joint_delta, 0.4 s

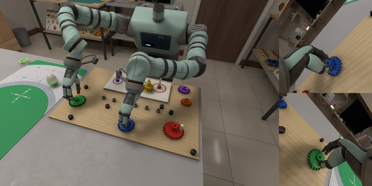R joints 131 72 -102 93 -119 63 -140, 715 -226 49, 0 0 -100, 100 0 0, 30, tips 13 18 105, 20 61 105, 6 60 105. L joints 107 28 -47 61 73 -100 79, 767 23 44, 0 0 -100, -100 1 0, 11, tips 13 -27 104, 20 -52 105, 5 -50 105. Torso joints 37. Base. Camera 1075 151 482, -71 -19 -67, -29 96 3

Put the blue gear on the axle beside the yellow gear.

R500501500501500500500500t500500500i500500500m500500500 L511506509516520467517489t501491497i499505499m500503498 B500500500
